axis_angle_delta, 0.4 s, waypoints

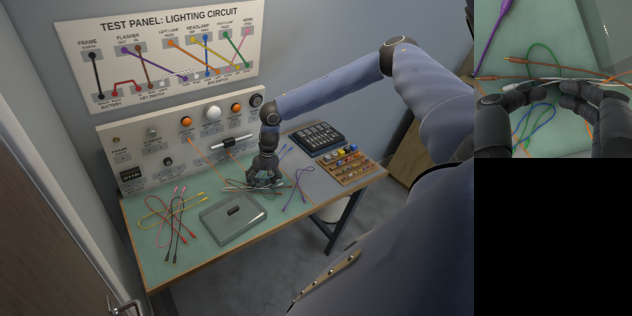R 657 -357 21, 1 0 -100, 54 84 0, 19, tips 0 -21 159, 15 20 161, -15 20 160. Base. Camera 110 247 912, 57 -47 -68, -62 -79 3

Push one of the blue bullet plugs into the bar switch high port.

position: -0.1 0.0 2.5; rotation: -0.55 0.73 0.41 0.1; gripper: 1.9; thumb: 0.0 0.0 0.0; index: 0.0 0.0 0.0; middle: 0.0 0.0 0.0
base: 0.0 0.0 0.0
